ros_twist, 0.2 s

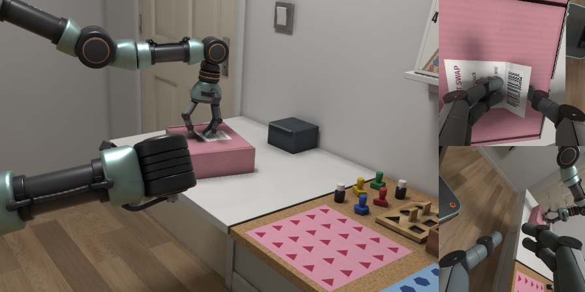R 426 -276 209, -6 89 -45, 48 42 77, 27, tips 0 -23 145, 12 21 147, -12 22 147. L 637 274 94, -15 -2 -99, -98 -13 15, 28, tips 0 25 146, 12 -20 146, -12 -20 146. Base. Camera 367 -1067 561, 22 91 -35, 97 -23 3

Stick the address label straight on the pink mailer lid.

right_twist: {linear: {x: -0.002, y: 0.000, z: 0.001}, angular: {x: 0.00, y: 0.00, z: 0.00}}
right_gripper: {position: 0.027}
right_thumb: {thumb_x: 0.000, thumb_y: 0.000, thumb_z: 0.000}
right_index: {index_x: 0.000, index_y: 0.000, index_z: 0.000}
right_middle: {middle_x: 0.000, middle_y: 0.000, middle_z: 0.000}
left_twist: {linear: {x: -0.003, y: 0.000, z: 0.002}, angular: {x: 0.00, y: 0.00, z: 0.00}}
left_gripper: {position: 0.020}
left_thumb: {thumb_x: 0.000, thumb_y: -0.017, thumb_z: -0.005}
left_index: {index_x: 0.000, index_y: 0.022, index_z: -0.006}
left_middle: {middle_x: 0.000, middle_y: 0.017, middle_z: -0.006}
cmd_vel: {linear: {x: 0.000, y: 0.000}, angular: {z: 0.00}}
